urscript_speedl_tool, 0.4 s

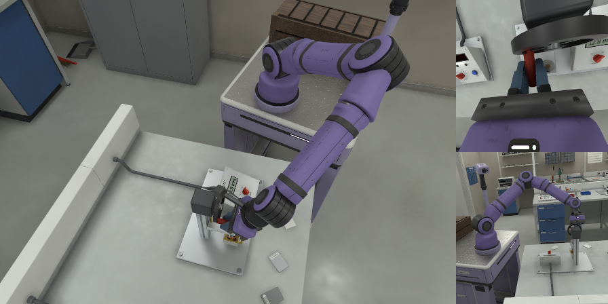R 0 789 351, -55 82 14, 26 0 97, 16. Camera 1002, 0 80 60, 100 0 0

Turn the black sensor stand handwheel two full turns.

speedl(in_tool([0.055, -0.008, -0.081, 0.00, 0.00, 0.00]), a=5)
rq_move(217)
